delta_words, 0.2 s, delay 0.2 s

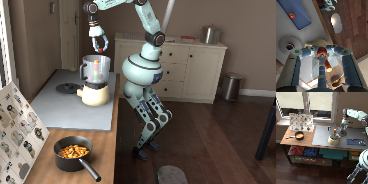R -204 387 1545, 26 97 3, 59 -13 -80, 24, tips 0 -20 146, 18 10 146, -18 10 146. Base. Camera 694, 3 39 92, 100 -9 0

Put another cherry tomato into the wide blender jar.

R right 21 up 29 near 85 tipright 5 close 15t500505498i494496497m507497497 B500500500
